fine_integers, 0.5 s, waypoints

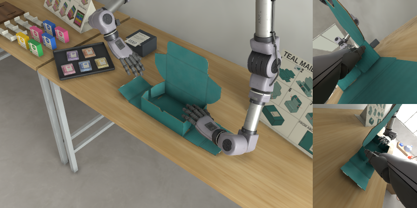R 206 -268 944, 2 -14 -99, -19 97 -15, 29, tips 55 104 74, 30 143 97, 5 153 102, -20 145 97, -44 122 85. L 167 150 816, -5 -59 -80, 18 79 -59, 29, tips 56 -104 75, 30 -142 98, 5 -154 102, -20 -145 98, -44 -121 86. Base. Camera 1031 789 1915, -52 -53 -67, -72 70 0
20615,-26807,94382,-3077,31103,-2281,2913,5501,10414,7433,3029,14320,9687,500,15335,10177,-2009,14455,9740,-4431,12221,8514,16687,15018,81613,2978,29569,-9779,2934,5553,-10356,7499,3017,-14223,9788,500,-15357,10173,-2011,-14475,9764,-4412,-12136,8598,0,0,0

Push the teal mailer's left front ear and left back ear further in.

22009,-25373,88382,-2041,30647,-5371,2950,5502,10367,7530,3075,14278,9728,500,15338,10173,-2052,14464,9727,-4408,12183,8558,15977,14639,80237,2881,29875,-9171,1512,4394,-10743,7405,2916,-13805,10295,500,-15401,10129,-2030,-14398,9772,-4208,-11417,9305,0,-18,0
